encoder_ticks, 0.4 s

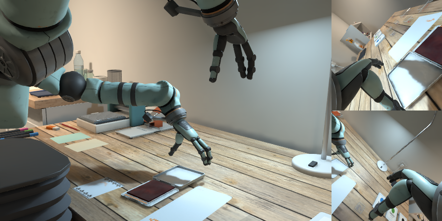R joints 36 135 -27 131 -87 43 -154, 400 -368 321, 0 0 -100, 100 0 0, 81, tips 13 -10 103, 18 89 104, 3 90 105. L joints 69 7 -52 55 90 -66 -17, 531 -124 47, 0 -2 -100, -15 99 -2, 81, tips 13 24 95, 18 -102 96, 3 -103 97. Torso joints 227. Camera -131 -789 398, 64 74 -21, 76 -66 0
2455,3584,1736,3534,1059,2537,297,81,13,-10,103,18,89,104,3,90,105,2834,2130,1453,2672,3077,1296,1854,81,13,24,95,18,-102,96,3,-103,97,227

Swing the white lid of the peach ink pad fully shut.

2455,3585,1736,3535,1060,2537,297,81,13,-10,103,18,89,104,3,90,105,2813,2094,1457,2592,3067,1339,1773,81,13,22,97,18,-100,98,3,-101,99,227
